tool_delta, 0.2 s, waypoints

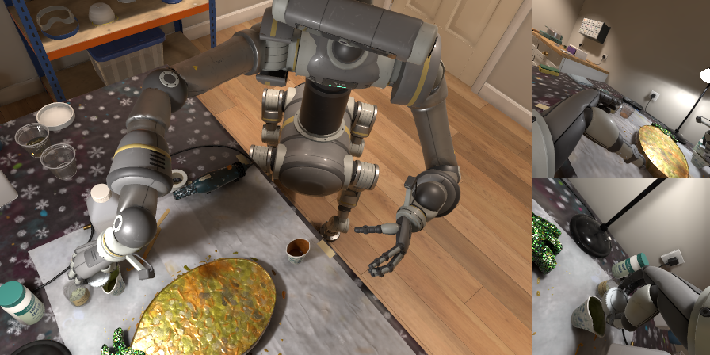R -293 815 351, -13 97 21, -90 -3 -44, 38, tips 12 14 104, 18 65 105, 3 64 105, -11 58 102, -23 60 92. L 263 758 403, -95 26 -17, -13 18 97, 81, tips 13 10 103, 18 -89 104, 3 -89 105, -11 -90 102, -24 -88 86. Camera 911, 5 79 61, 100 -7 0

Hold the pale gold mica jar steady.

R510551498497495487486t504534489i499479495m501488497r500500500l500500500 L500500500500501499500
